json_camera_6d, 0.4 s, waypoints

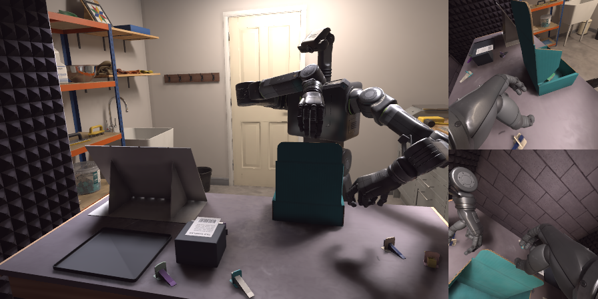R 282 -49 955, -3 100 0, -26 -1 -97, 29, tips 15 25 124, 21 69 125, 4 68 125, -12 69 122, -28 71 109. L 425 156 928, 15 76 63, 97 0 -24, 57, tips 15 -11 124, 24 -83 126, 7 -83 125, -10 -40 66, -21 -40 59. Base. Camera 1414, -4 -97 -24
{"right": {"position": [0.282, -0.049, 0.955], "rotation": [0.964, 0.033, -0.262, -0.262, -0.005, -0.965], "gripper": 0.029, "thumb": [0.015, 0.025, 0.124], "index": [0.021, 0.069, 0.125], "middle": [0.004, 0.068, 0.125], "ring": [-0.012, 0.069, 0.122], "little": [-0.028, 0.071, 0.109]}, "left": {"position": [0.425, 0.156, 0.928], "rotation": [0.184, -0.646, 0.741, 0.971, 0.003, -0.238], "gripper": 0.057, "thumb": [0.015, -0.011, 0.124], "index": [0.024, -0.083, 0.126], "middle": [0.007, -0.083, 0.125], "ring": [-0.010, -0.040, 0.066], "little": [-0.021, -0.040, 0.059]}, "base": [0.000, 0.000, 0.000]}

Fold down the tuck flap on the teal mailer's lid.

{"right": {"position": [0.279, -0.050, 0.955], "rotation": [0.965, 0.026, -0.263, -0.263, -0.011, -0.965], "gripper": 0.028, "thumb": [0.015, 0.025, 0.125], "index": [0.021, 0.069, 0.125], "middle": [0.004, 0.068, 0.125], "ring": [-0.012, 0.069, 0.122], "little": [-0.028, 0.072, 0.109]}, "left": {"position": [0.423, 0.155, 0.928], "rotation": [0.178, -0.643, 0.745, 0.973, 0.001, -0.232], "gripper": 0.057, "thumb": [0.015, -0.011, 0.124], "index": [0.023, -0.083, 0.125], "middle": [0.006, -0.082, 0.125], "ring": [-0.010, -0.040, 0.066], "little": [-0.021, -0.040, 0.059]}, "base": [0.000, 0.001, 0.001]}
